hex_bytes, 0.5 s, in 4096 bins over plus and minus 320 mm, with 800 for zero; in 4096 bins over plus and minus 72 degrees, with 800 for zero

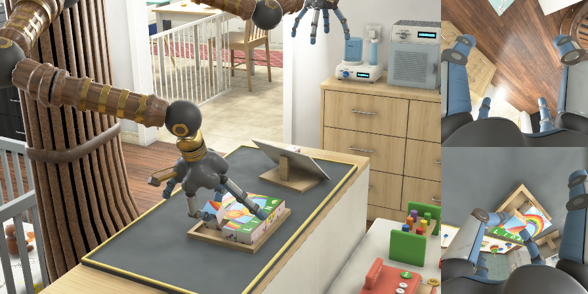R -47 690 1332, 18 93 32, 45 -37 81, 36, tips 0 -28 179, 132 0 168, 0 28 179, -138 0 165. L 384 511 2455, 0 100 0, -39 0 -92, 195, tips 0 110 179, 110 0 179, 0 -110 179, -110 0 179. Base. Camera 801, -1 37 93, 100 4 0

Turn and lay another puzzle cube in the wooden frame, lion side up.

8067D68938197F1813E3C800800800800800800800800800800800800800800800800800800000800800800800800800800800800800800800800800800
